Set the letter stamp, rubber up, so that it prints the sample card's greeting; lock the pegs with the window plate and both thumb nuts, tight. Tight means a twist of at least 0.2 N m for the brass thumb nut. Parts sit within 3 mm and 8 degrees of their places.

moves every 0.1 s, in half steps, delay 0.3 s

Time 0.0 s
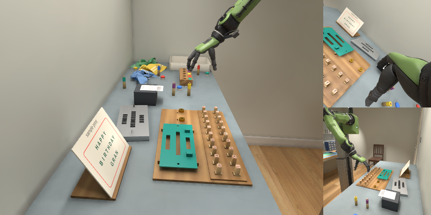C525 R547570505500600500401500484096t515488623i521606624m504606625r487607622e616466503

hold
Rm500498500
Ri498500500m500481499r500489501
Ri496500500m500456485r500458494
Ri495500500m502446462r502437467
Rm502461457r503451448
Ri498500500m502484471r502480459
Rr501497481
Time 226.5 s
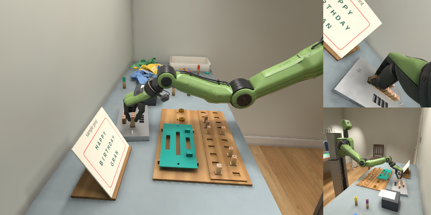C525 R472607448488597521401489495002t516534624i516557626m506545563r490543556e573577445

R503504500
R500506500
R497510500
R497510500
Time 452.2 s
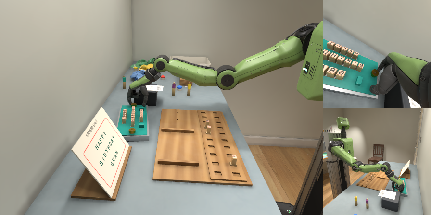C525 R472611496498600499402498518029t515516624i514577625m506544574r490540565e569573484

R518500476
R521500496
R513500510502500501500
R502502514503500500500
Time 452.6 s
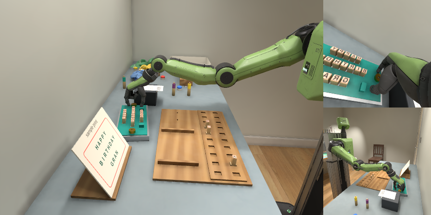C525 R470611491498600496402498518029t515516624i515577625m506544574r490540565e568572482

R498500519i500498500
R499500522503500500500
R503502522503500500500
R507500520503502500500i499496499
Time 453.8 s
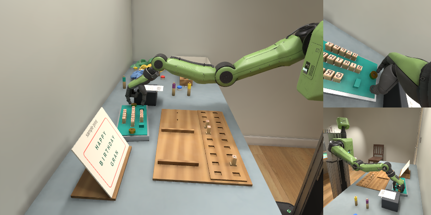C525 R470610495499600500401499516029t515516624i515576625m506544574r490540565e567569484

hold
hold
hold
hold
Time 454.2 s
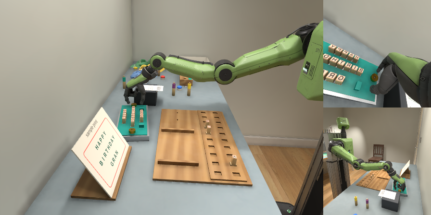C525 R470609494500600500401500514030t515516624i515578625m506544574r490540565e566568484

Rt500499500i501502501m500500501
Rt500492501i502510502m499501513
Rt500482501i505519501m498512534
Rt500476499i506520499m499542546
Rt500481497i506517497m501555533
Ri504509498m502547514
Rm501525502
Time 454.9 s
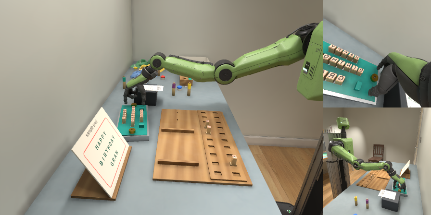C525 R470609494500600500401500514054t515503626i518593627m505549602r490540565e566568484

hold
hold
hold
hold
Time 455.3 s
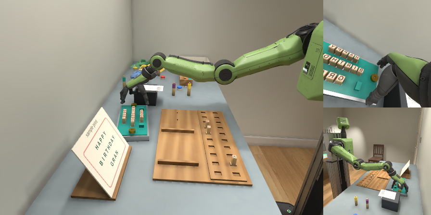C525 R470609494500600500401500514096t515488623i523606624m506605626r490540565e566568484

hold
R498500499504494501500t500514502i500493501m500493500
R497502498509488502500t500518502i500488501m500488500
R498504496512484501500t500516501i500487500
R498504496512484501500t500512500i500489500m500489500
R497502498513484503500t500513500i500488500m500489500
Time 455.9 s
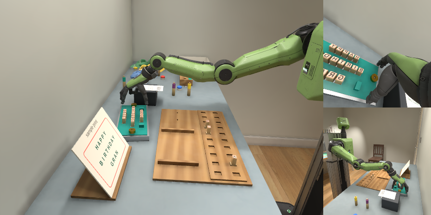C525 R469609494499600502401499511090t515496624i523600626m506602626r490540565e566568483

R497502498513484503500t500508500i500488500m500489499
R497502498513484503500t500505500i500489500m500488500
R497502498512484501500t500503500i500495500m500489500
R498502499507490500500i500496500m500495500
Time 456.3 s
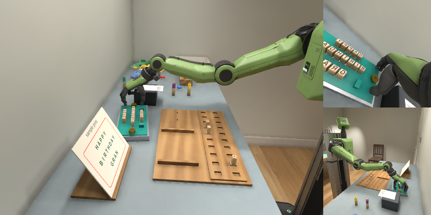C525 R469610494497599511400497499056t515514625i523584626m506587626r490540565e566568483

Rt500503500m500497500
Ri500497499m500498499
Ri500499500m501499500
hold
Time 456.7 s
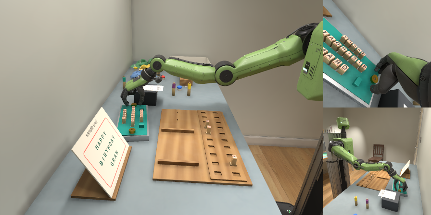C525 R468610494495598517401497490043t515518625i523575625m506576625r490540565e566569482

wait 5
R500502500
R500506500
R500508500
R500506500
hold
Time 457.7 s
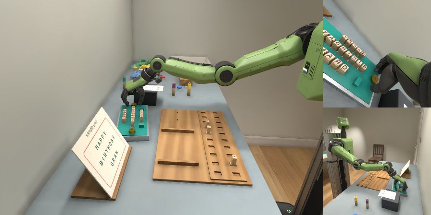C525 R468610494495598517401497490040t515519625i523574625m507575625r490540565e566569482

hold
Rt501500500
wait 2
Rt500505500i500495500m500495500
R500502500
Rt500505500i500495500m500494500
Rt501500500i500495500m500494500
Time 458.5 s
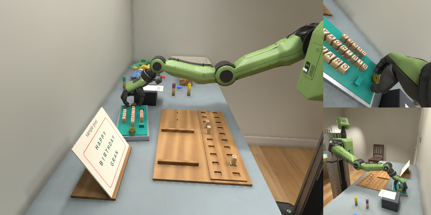C525 R468611494495598517401497490040t515520624i523574625m507574625r490540565e566569482

Ri500495500m500494500
Ri500495500m500494500
Ri500495500m500494500
Ri500494500m500494500
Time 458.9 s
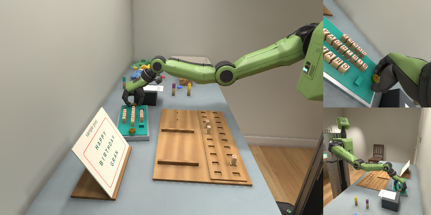C525 R468611494495598517401497490031t515521625i523567626m507566626r490540565e566569482

Ri500494500m500499500
Rt501514497i499494498m499494497
R503504500t502526493i498490495m499489494r500500497
Rt503532489i498485493m499485492
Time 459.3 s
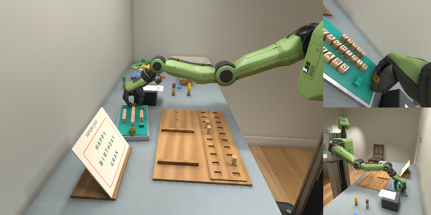C525 R468611494495598517401497490026t515520625i524561626m507561626r490540565e566569482

Rr500500497
Rt503529489i497484494m499483492r500500497
hold
Rr500500497
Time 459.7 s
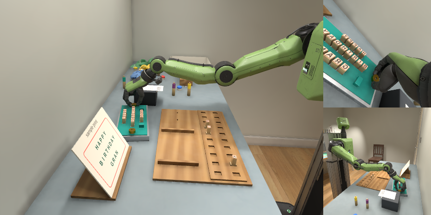C525 R468611494495598517401497490017t515527624i524560625m507560625r490540563e566569482

R502502501496506499500r500501497
R502502501487516500500
R500502503480526500500
R500504503478528499500t505529489r500501498
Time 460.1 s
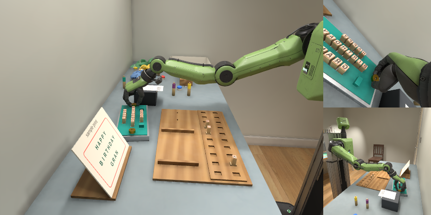C525 R468611494495598517401497490018t515527624i523560625m509560625r490540559e566569482

R500504503479528501500
R502504501479528501500
R502504501478528503500i498485494r499501499
R501504498479528504500
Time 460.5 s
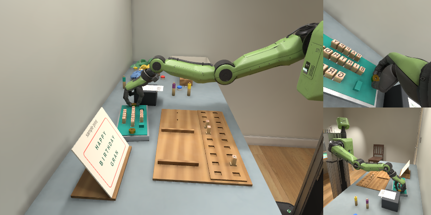C525 R468611494497600505400496508018t515527624i523560625m509560625r490542557e566568483

R501504498484522505500
R501504496490512503500
hold
R499504494
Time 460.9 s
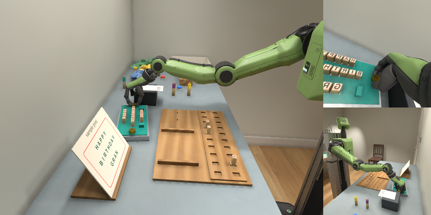C525 R468611494493599491404496528017t515527624i525559625m509560625r489543555e567570484

hold
hold
Rt505530489
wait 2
Rt503516496i498493498m498491497
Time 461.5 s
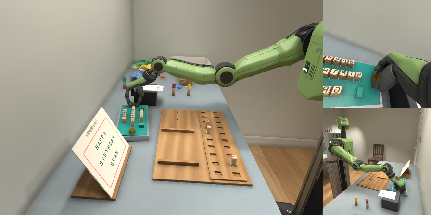C525 R468611494492599489405496531017t515527624i525559625m509560625r489543555e568571484

Rt499500500i500499500m500499500
Rt500499500i500501500m500501500
Rt500498500i500503500m501503500
Rt500497500i500504500m501504500
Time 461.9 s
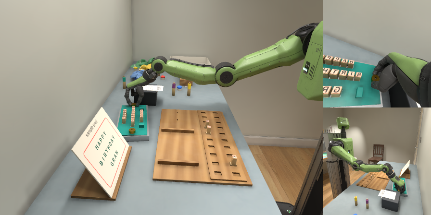C525 R468611494492599489405496531018t516527624i525560625m508560625r489543555e568571484

Rt500493500i500510500m500511500r500499503
Rt500490500i500511500m499514500r501498506
Rt500490500i499508500m498511500r501497506
Rt500492500i499504500m498503500r500499506
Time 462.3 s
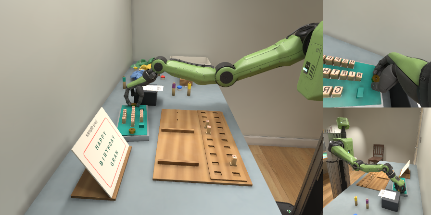C525 R468611494492599489405496531025t515524624i525564625m509564625r489543555e568571484

Rt500494501r500500505
Rm499498500
hold
hold
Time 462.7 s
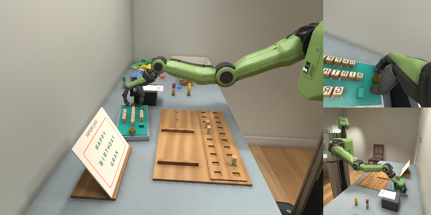C525 R468611494492599489405496531043t515516624i524573625m507576625r490540563e567570484

R501502498510488497500
R501502498516476495500t500497500
R501502498521472496500
R498502499521472496500
R498502499520472497500t499500500
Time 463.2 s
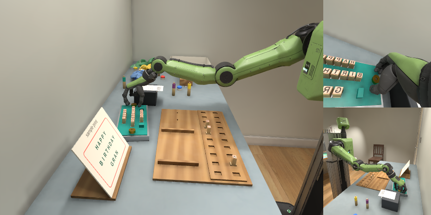C525 R468611494493599491404496528044t516515624i524574625m506574625r490540566e567570484

R500502497521472499500t499501500
R501502496522472501500t498502500
R501504496520474500500t498502500
R500504497513484500500t498503500
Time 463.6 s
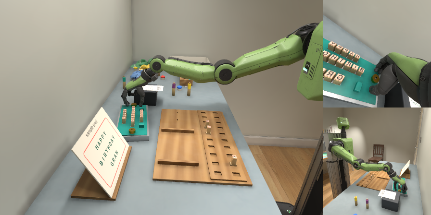C525 R468611494497600505400497508046t516514624i524574625m506574625r490540566e566568483

R500504500504494501500
Rt500504500
Rt501507499i500497499m500497499
Rt501514498i499494499m500494499r500500497
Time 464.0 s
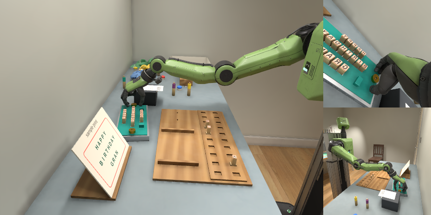C525 R468611494495598517401497490044t515516624i524574625m506574625r490540566e566568482

Rt501502500i500501500m500501500r500500501
Ri500499501m500498501r500500501
Rt500494501i501497501m500497501
hold
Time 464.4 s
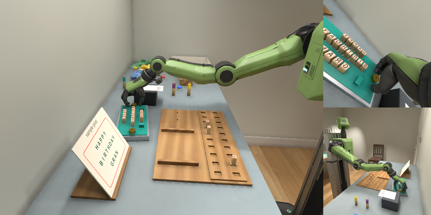C525 R468611494495598517401497490034t514522624i523571625m506571624r490540565e566569482

Ri500494500m500495500
Ri500494500m500495500
R500504500i500493500m500495500
Ri500493499m500495500
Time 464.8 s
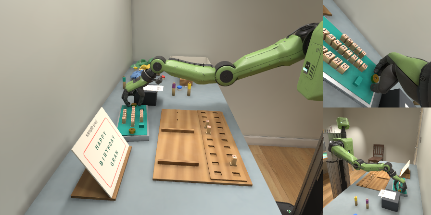C525 R468611494495598517401496490034t515520624i524569626m506568625r490540566e567569482

Ri500493499m500495500
Ri500493500m500495500
Rt501507499i499497499m500497498
Rt502520496i498492497m499492496r500500498
